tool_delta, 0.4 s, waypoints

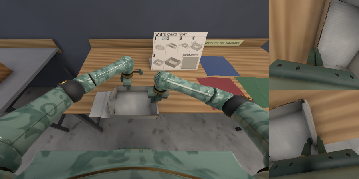R 129 519 282, -3 100 1, 100 3 -3, 20. L -45 520 388, -1 100 -5, -2 -5 -100, 2. Base. Head 0 54. Camera 570, 0 81 58, 100 0 0

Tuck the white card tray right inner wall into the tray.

R500503500500499501491 L499500500500501499498 B500500500
